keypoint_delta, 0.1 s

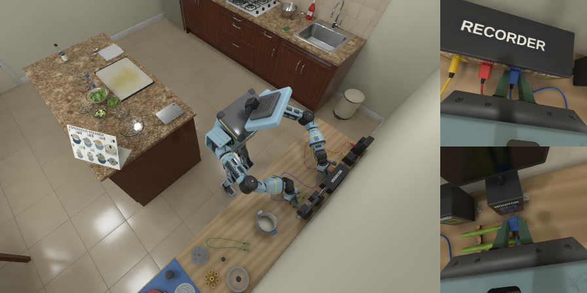R 529 1587 471, 44 77 -46, -73 0 -69, 20. L 809 1593 701, 39 82 -42, -73 0 -69, 20. Base. Camera 1643, -2 85 52, 100 2 0

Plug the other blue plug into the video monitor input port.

R502502498485500487514500514 L500502499516498514487498487 B500500500
